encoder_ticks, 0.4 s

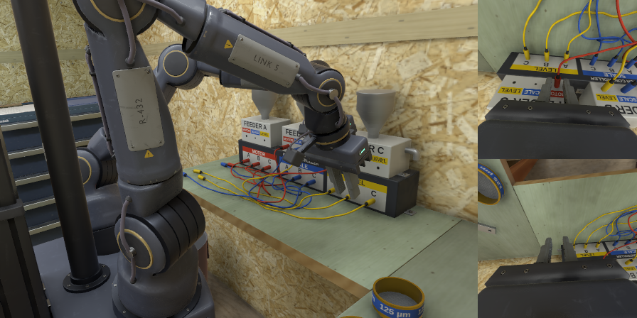R joints 66 -14 50 119 0 41 -20, 398 -306 919, 42 1 -91, -1 100 1, 22. L joints -44 59 -1 52 -33 67 52, 580 -150 911, 42 1 -91, -2 100 0, 22. Torso joints 369. Base. Camera -126 -678 1180, 56 77 -30, 80 -60 -5
2802,1884,2614,3398,2053,2514,1821,22,1552,2718,2037,2642,1667,2806,2645,22,369,0,0,2048

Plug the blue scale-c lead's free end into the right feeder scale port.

2818,1870,2649,3411,2071,2507,1814,22,1518,2544,2005,2892,1653,2761,2749,22,369,0,0,2048
